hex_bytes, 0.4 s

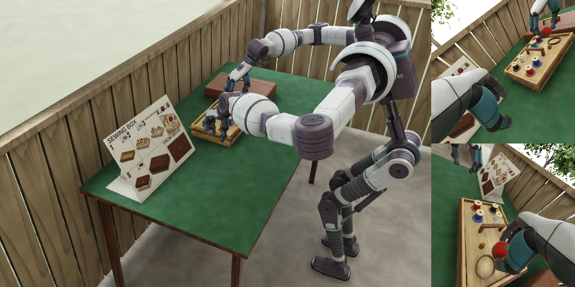R 121 1020 1878, 0 100 0, -92 1 -40, 41, tips 22 25 153, 30 88 155, 6 86 154. L 12 1001 1475, 0 100 1, 61 1 -79, 50, tips 21 -23 153, 30 -93 155, 6 -93 155. Base. Camera 1158, 0 58 81, 100 -1 0

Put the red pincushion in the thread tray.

8716B397F80D7FB853C7A80080080080080080080080080080080080080080080093D800800800800800800800800800800800800
